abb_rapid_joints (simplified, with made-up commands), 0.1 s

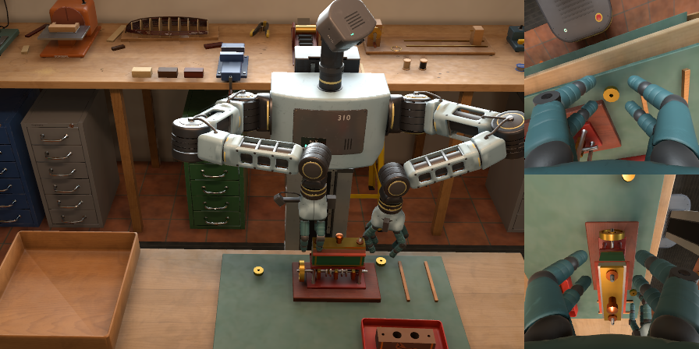R joints 105 30 -94 107 -76 90 77, 414 -55 1037, 0 0 -100, -100 0 0, 56, tips 19 -36 131, 19 36 131, -19 36 131, -19 -36 131. L joints 110 50 -120 137 -92 71 156, 319 149 920, 0 0 -100, 31 95 0, 37, tips 19 27 131, 19 -26 131, -19 -26 131, -19 26 131. Torso joints 698. Base. Camera 1526 -147 2026, -81 -2 -59, -2 100 0
T_ROB_R: MoveAbsJ [105.3,29.6,-93.6,106.9,-76.4,89.7,76.6], v10, fine, tool0;
T_ROB_R: g_MoveTo 56.1;
T_ROB_R: Set_thumb [18.7,-36.3,131.3];
T_ROB_R: Set_index [18.6,36.0,130.7];
T_ROB_R: Set_middle [-18.6,36.1,131.4];
T_ROB_R: Set_ring [-18.6,-35.7,130.7];
T_ROB_L: MoveAbsJ [110.0,50.0,-119.7,137.3,-91.7,71.5,156.5], v10, fine, tool0;
T_ROB_L: g_MoveTo 36.6;
T_ROB_L: Set_thumb [18.9,26.7,131.0];
T_ROB_L: Set_index [18.6,-26.1,130.8];
T_ROB_L: Set_middle [-18.6,-26.4,130.9];
T_ROB_L: Set_ring [-18.6,26.3,130.8];
Set_torso [698.1];
Set_base [0.0,0.0,0.0];

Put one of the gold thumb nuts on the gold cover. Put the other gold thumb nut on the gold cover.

T_ROB_R: MoveAbsJ [105.5,41.8,-93.9,113.4,-77.0,91.4,71.2], v500, fine, tool0;
T_ROB_R: g_MoveTo 47.0;
T_ROB_R: Set_thumb [18.7,-31.3,131.3];
T_ROB_R: Set_index [18.6,31.0,131.7];
T_ROB_R: Set_middle [-18.6,31.1,131.4];
T_ROB_R: Set_ring [-18.6,-30.7,131.7];
T_ROB_L: MoveAbsJ [110.1,49.9,-119.7,137.2,-91.7,71.5,156.5], v10, fine, tool0;
T_ROB_L: g_MoveTo 37.0;
T_ROB_L: Set_thumb [18.9,26.9,131.1];
T_ROB_L: Set_index [18.6,-26.5,130.9];
T_ROB_L: Set_middle [-18.6,-26.6,130.7];
T_ROB_L: Set_ring [-18.6,26.6,130.9];
Set_base [0.0,0.1,0.0];
